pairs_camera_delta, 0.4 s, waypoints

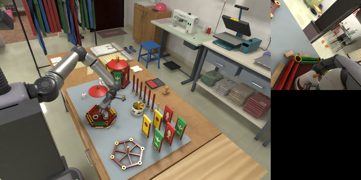R -197 155 1162, -6 77 63, -74 39 -54, 19, tips 14 24 105, 20 56 105, 5 53 105, -8 36 47. Base. Camera 931, 5 -77 -63

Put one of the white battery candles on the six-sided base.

position x=-2 y=-1 z=+3 rotation rx=-2.1 ry=-0.4 rz=-0.4 grip=-15 thumb thumb_x=+2 thumb_y=+18 thumb_z=-5 index index_x=-2 index_y=-11 index_z=-3 middle middle_x=+1 middle_y=-7 middle_z=-3 ring ring_x=+0 ring_y=+0 ring_z=+0
